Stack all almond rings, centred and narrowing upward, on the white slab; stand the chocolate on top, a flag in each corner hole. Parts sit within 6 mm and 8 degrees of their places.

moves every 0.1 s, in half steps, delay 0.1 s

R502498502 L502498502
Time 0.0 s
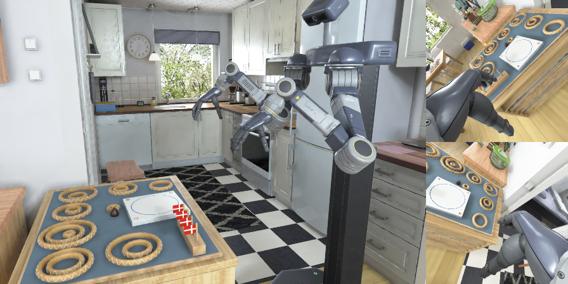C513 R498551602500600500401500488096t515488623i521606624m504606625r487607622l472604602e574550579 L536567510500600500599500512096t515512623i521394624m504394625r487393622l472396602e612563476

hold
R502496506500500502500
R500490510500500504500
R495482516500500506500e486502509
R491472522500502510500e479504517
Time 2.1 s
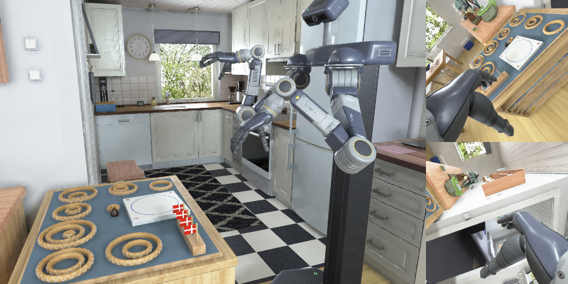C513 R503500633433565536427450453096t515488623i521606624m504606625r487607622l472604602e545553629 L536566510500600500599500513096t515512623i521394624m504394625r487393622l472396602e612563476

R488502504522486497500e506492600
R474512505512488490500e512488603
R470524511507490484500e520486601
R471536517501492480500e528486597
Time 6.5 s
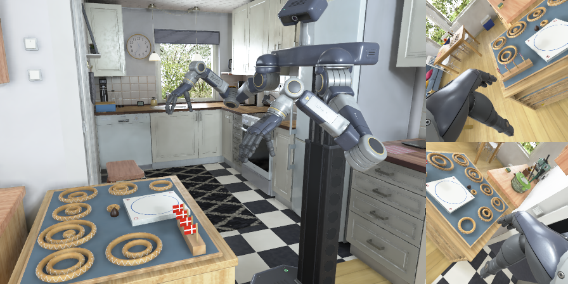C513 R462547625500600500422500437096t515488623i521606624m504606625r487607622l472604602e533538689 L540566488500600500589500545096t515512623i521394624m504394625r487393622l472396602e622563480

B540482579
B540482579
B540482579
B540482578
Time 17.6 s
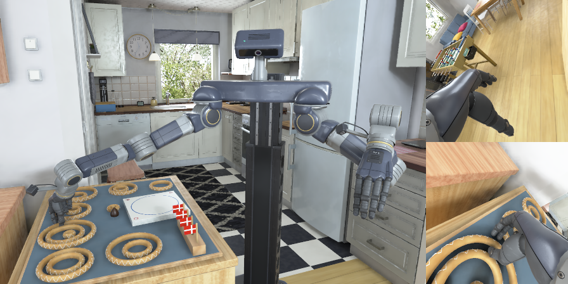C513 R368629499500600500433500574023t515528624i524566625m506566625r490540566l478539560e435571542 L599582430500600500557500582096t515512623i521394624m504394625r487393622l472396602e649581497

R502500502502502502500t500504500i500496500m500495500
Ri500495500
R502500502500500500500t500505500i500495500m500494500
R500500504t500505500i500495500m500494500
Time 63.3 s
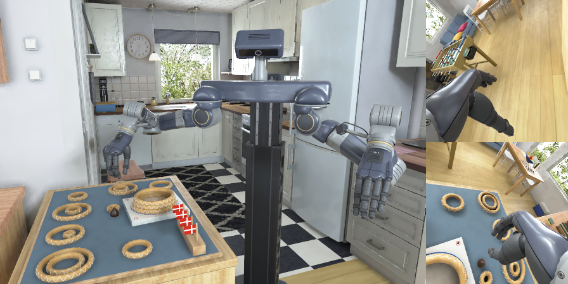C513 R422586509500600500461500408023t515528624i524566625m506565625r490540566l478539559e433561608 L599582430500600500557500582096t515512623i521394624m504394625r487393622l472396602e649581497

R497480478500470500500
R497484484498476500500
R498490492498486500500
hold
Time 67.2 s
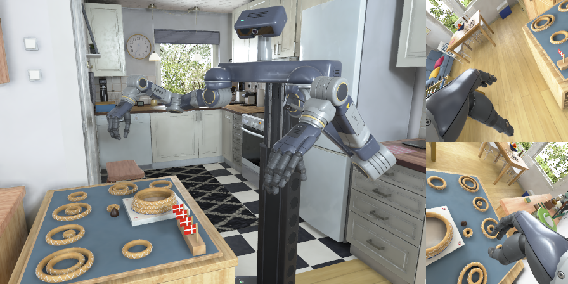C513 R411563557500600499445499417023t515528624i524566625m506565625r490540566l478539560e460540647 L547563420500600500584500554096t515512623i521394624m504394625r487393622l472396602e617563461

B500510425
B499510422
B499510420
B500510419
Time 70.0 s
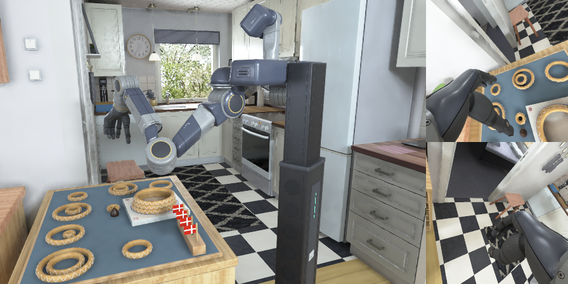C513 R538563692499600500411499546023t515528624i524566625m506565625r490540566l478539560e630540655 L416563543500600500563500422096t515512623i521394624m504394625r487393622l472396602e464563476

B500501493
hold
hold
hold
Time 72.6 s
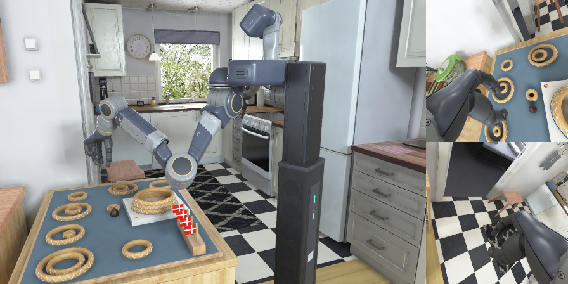C513 R542563692499600500413499549023t515528624i524566625m506565625r490540566l478539560e632540653 L404580514500600501580500440035t515480624i524431625m506428625r490460566l479461560e481574471

L474550407498478500500t500497500m500503500e522526513
L474548409500478502500t500500499e511528524
L474550409500478502500t500494499i499504499m500504499r500500499l500500499e507524522
L472552409498478500500t500498500i500501500m500501500r500499500l500500499
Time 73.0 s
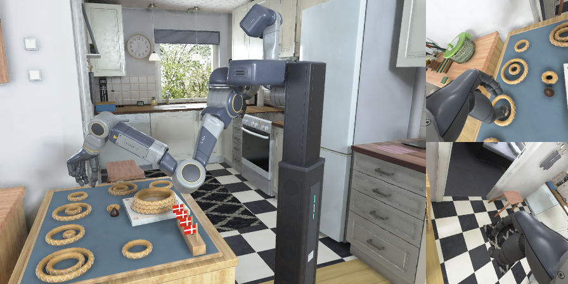C513 R542563692499600500413499549023t515528624i524566625m506565625r490540566l478539560e632540653 L398592493500600501589500454026t515475624i524434625m506434625r490460566l479461560e486579473

L474552409498478500500t500496499i500502499m500502499r500500499
L474552409500478502500t500501500i500498500m501499500r500500501l500500501
L474552409500478502500
L471552411498478500500t500501501
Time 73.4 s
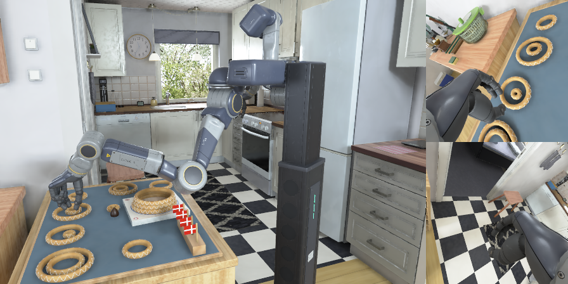C513 R542563692499600500413499549023t515528624i524566625m506565625r490540566l478539560e632540653 L391604473500600501595500470020t515471623i523436625m506436625r490460565l479461559e486580474

L471552411498478502500
L473550415498480502500
L475546419498480502500
L481536435500484502500
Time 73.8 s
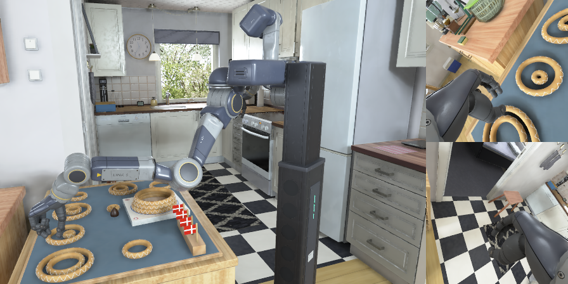C513 R542563692499600500413499549023t515528624i524566625m506565625r490540566l478539560e632540653 L385616453501600500599499486022t515472624i523434625m507435625r490460566l478461560e481576473

L488524457500490502500
L493510480498494502500
L496502492
L500498498
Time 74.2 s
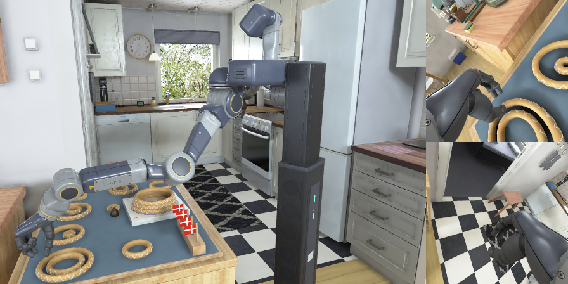C513 R541563692499600500413499549023t515528624i524566625m506565625r490540566l478539560e632540653 L382623443500600500600500494022t515472624i523434625m507435625r490460566l478461560e477572472

L502496500500500500500
hold
L502502500
L502510500
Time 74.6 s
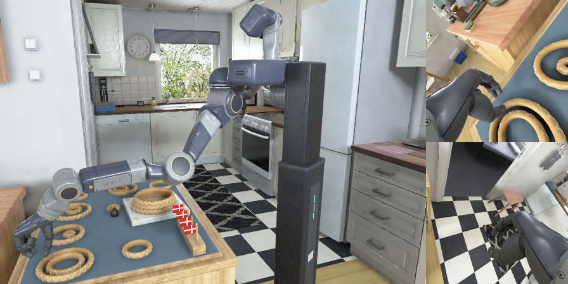C513 R542563692499600500413499549023t515528624i524566625m506565625r490540566l478539560e632540653 L381622443500600500600500495022t515472624i523434625m507435625r490460566l478461560e477571472

L502516500
L502516500
L502512500
L502510500
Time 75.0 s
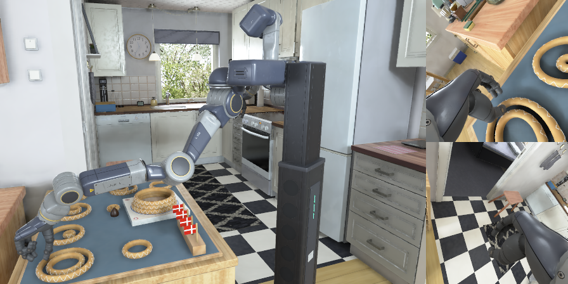C513 R542563692499600500413499549023t515528624i524566625m506565625r490540566l478539560e632540653 L381626443500600500600500495022t515472624i523434625m507435625r490460566l478461560e476572472

L502508500
hold
hold
hold
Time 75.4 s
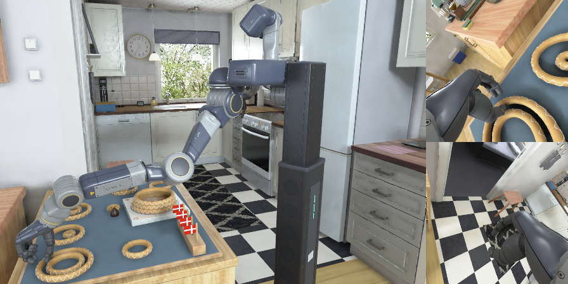C513 R542563692499600500413499549023t515528624i524566625m506565625r490540566l478539560e632540653 L381628443500600500600500495022t515472624i523434625m507435625r490460566l478461560e476572473

hold
hold
L502496500
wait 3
L502502500502500500500
L502504500
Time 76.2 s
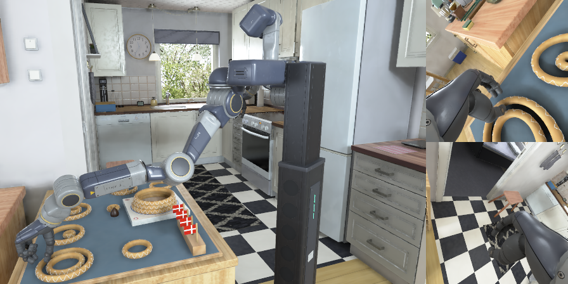C513 R542563692499600500413499549023t515528624i524566625m506565625r490540566l478539560e632540653 L381627443500600500600500495022t515472624i523434625m507435625r490460566l478461560e476572473

L502504500
L502504500
hold
hold
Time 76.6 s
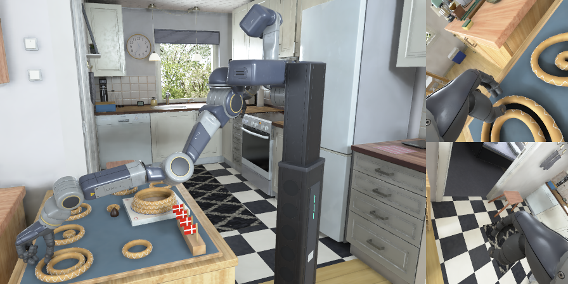C513 R542563692499600500413499549023t515528624i524566625m506565625r490540566l478539560e632540653 L381628443500600501600500495022t515472624i523434625m507435625r490460566l478461560e476572473

hold
Lt500495500i500503500m500504500
hold
Lt500495500i500504500m500504500
Lt500495500i500504500m500504500
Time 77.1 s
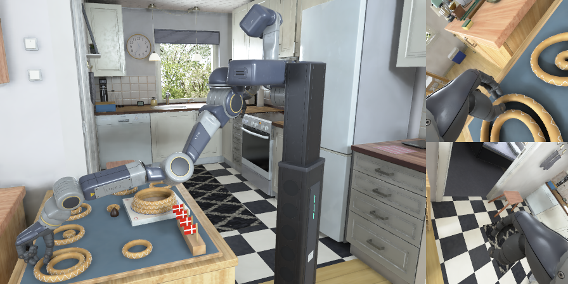C513 R542563692499600500413499549023t515528624i524566625m506565625r490540566l478539560e632540653 L381628443500600501600500495016t515468624i523437625m507438625r490460566l478461560e476572473

Lt500495500m500504500
Lt500498500i500504500m500505500
Lt500501499i500504500m499500500
Li500504500
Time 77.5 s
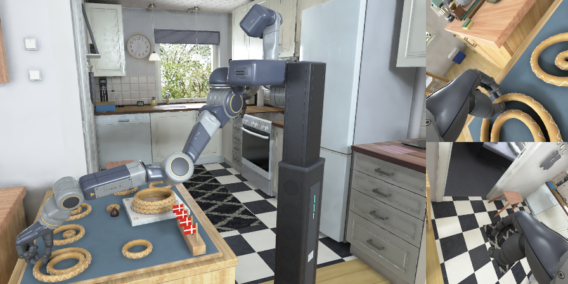C513 R542563692499600500413499549023t515528624i524566625m506565625r490540566l478539560e632540653 L381628443500600501600500495010t515466625i523441625m507441626r490460566l478461560e476572473

Lt500496499i500499500m500502499
Lt501487497i500502499m500506498r500500498l500500498
Lt502479493i499507497m500510496r500500497l501500497
Lt502476491i498511496m499512495r500500497
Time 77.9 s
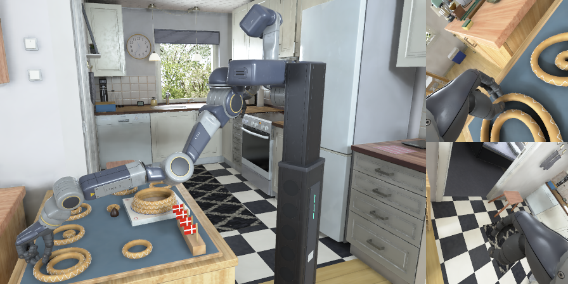C513 R542563692499600500413499549023t515528624i524566625m506565625r490540566l478539560e632540653 L381628443500600501600500495008t515465624i524441625m507442625r490460565l478461559e476572473

L502494498r500500497l501499497e504496494
L502484498498500500500t502479492r500500497e506496492
L500464498r500500497l500500498e508496492
L502442502m499511494r500500497l500500498
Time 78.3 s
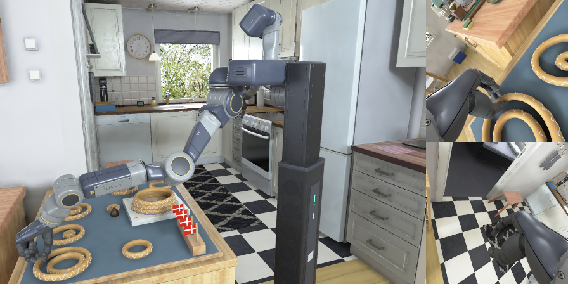C513 R541563692499600500413499549023t515528624i524566625m506565625r490540566l478539560e632540653 L381626443500600500600500495006t515463624i523443625m506443625r490460561l479460556e477572472

L508432508500504500500
L517434523500510500500t502478491r500499497l500499498
L528450543500520500500
L542470562502528500500r500499498l500499498
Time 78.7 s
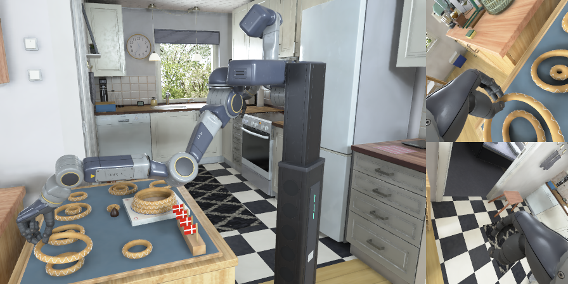C513 R542563692499600500413499549023t515528624i524566625m506565625r490540566l478539560e632540653 L383614445500600499600500491005t515464624i523443625m506443625r490460559l479460554e479572470

L547482574502534500500
L549484578500536500500e525536523
L549484576500536498500r499499499l500499499e515538537
L549486576502536498500e508536544
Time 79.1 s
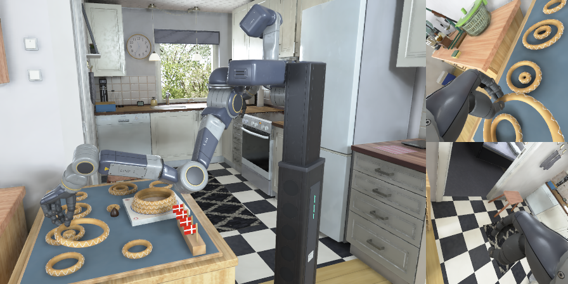C513 R542563692499600500413499549023t515528624i524566625m506565625r490540566l478539560e632540653 L394608462499600499593501464005t515463624i523443625m506443625r490459557l478459552e486579473

L549488576502536498500e508532540
L549488576500536498500
L549488576500534500500
L549488576502536500500
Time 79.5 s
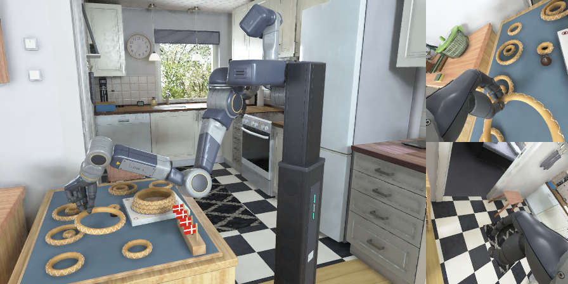C513 R542563692499600500413499549023t515528624i524566625m506565625r490540566l478539560e632540653 L404605479499600499581500441005t515463624i523443625m506443625r490458556l478458551e489586481

L549490576502536498500
L549490576500536498500
L547490576500536498500
L547490576502534500500
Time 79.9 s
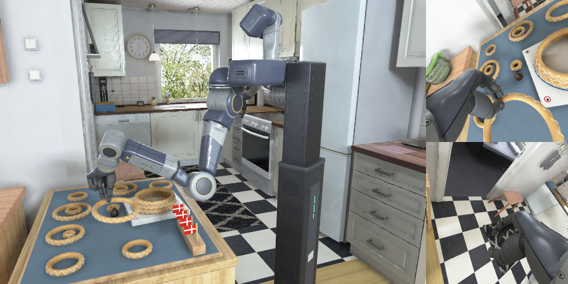C513 R542563692499600500413499549023t515528624i524566625m506565625r490540566l478539560e632540653 L415603496499600499562500421005t515463624i523443625m506443625r490458556l478458551e493590486

L549490576502534500500e511510514
L549492576500536498500e510506510
L549492574500536498500e506506512
L547492574502534498500e506506508
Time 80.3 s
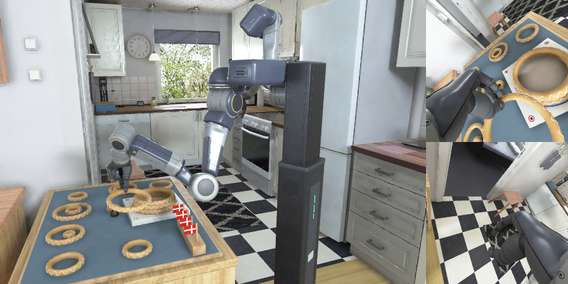C513 R542563692499600500413499549023t515528624i524566625m506565625r490540566l478539560e632540653 L426601514499600500538500408005t515463624i523443625m506443625r490458556l478458551e495593490

L547492574500534500500e502504508
L549492574500534500500
L549492576502534498500
L547494574500534498500
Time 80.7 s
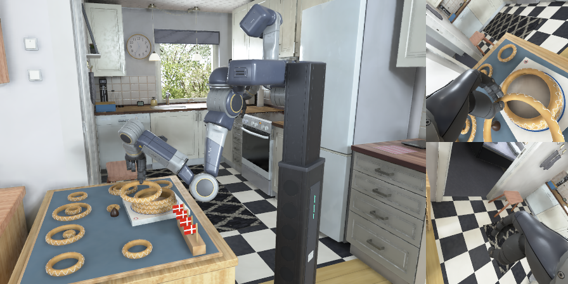C513 R542563692499600500413499549023t515528624i524566625m506565625r490540566l478539560e632540653 L437600530499600500513500401005t515463624i523443625m506443625r490458556l478458551e496594493

L547498572500534500500e492498504
L543500568502532500500t501479492i499508497r500499499e490492490
L536500553502526500500e487490483
L525502535500518500500e488492488
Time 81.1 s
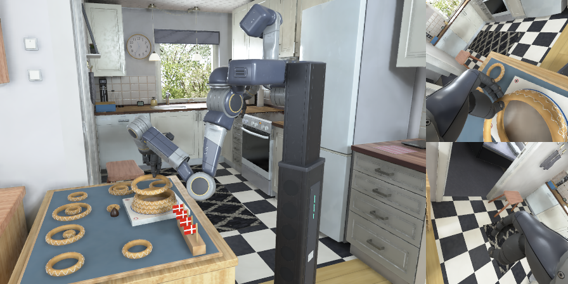C513 R542563692499600500413499549023t515528624i524566625m506565625r490540566l478539560e632540653 L447600546500600500487500401005t515463624i523444625m506443625r490458556l478458551e494594493

L513502517500508500500e494496494
L506502504e498498496
Le500500498
L500498498
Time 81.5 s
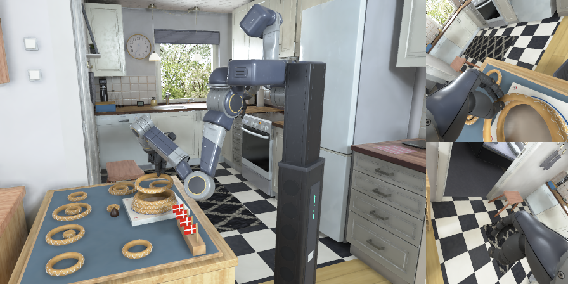C513 R542563692499600500413499549023t515528624i524566625m506565625r490540566l478539560e632540653 L449600550500600500482500402005t515463624i524444625m506443625r490457556l478458551e493593492

hold
L500504498498500500500
L502514498494500502500
L502524500490500502500
L500534500486500501500
